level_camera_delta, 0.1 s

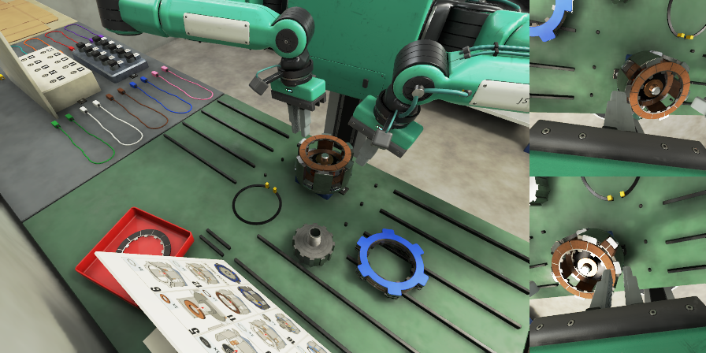R 67 443 533, 12 99 -11, -71 16 68, 16. L 186 441 432, -16 98 13, -75 -20 63, 0. Base. Camera 1418, -3 75 66, 100 3 0

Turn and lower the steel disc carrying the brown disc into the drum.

R488498512497494497484 L498500502500500500500 B500500500
